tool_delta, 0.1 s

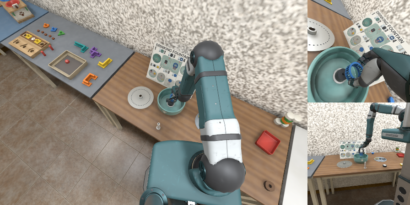R 146 907 530, 0 100 1, -6 -1 100, 50, tips 15 10 124, 21 76 125, 4 74 125. Base. Camera 1022, 0 88 47, 100 0 0

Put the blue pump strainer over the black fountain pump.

R513501526500500497485t501518498i499488498m500492498 B500500500
